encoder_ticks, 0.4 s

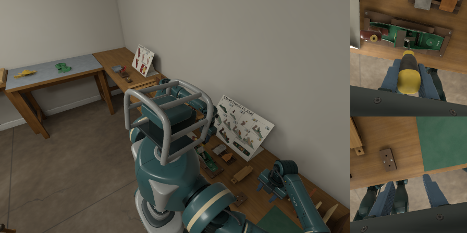R joints 87 67 -80 123 -86 96 -124, 369 -266 1068, -1 1 -100, 1 -100 -1, 50. L joints 107 42 -104 120 -79 82 75, 374 140 1064, -2 0 -100, -1 -100 0, 29. Torso joints 469. Base. Camera -167 -328 1826, 43 63 -65, 83 -56 0
3040,2809,1135,3451,1066,3143,635,50,3268,2526,863,3411,1148,2982,2896,29,469,0,0,2048

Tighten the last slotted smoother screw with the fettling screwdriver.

3040,2809,1135,3451,1067,3143,635,50,3275,2525,855,3424,1140,2975,2905,1,469,0,0,2048
